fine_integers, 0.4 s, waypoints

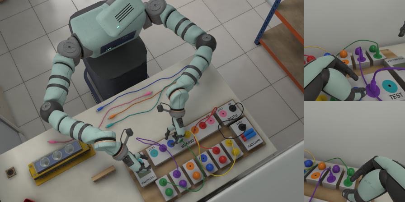R 753 -172 989, 11 62 -77, 98 -17 0, 11, tips 13 23 104, 13 56 106, 5 36 62. L 707 -41 924, 11 -61 -78, -98 -18 0, 11, tips 14 -23 104, 13 -56 105, 5 -37 58. Base. Camera 982 -268 2180, -34 19 -92, 50 86 -1
75285,-17195,98857,-20009,-16776,-7137,1072,1292,2283,10446,1289,5589,10557,507,3641,6247,70704,-4056,92376,20111,-16809,6981,1105,1383,-2316,10397,1262,-5648,10519,522,-3714,5761,0,0,0

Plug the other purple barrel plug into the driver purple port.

75271,-17218,98728,-20014,-16772,-7123,1057,1281,2270,10447,1281,5535,10564,473,3658,6198,70506,-2988,95217,20109,-16811,6943,1041,1320,-2333,10401,1230,-5530,10528,507,-3719,6073,15,4,0
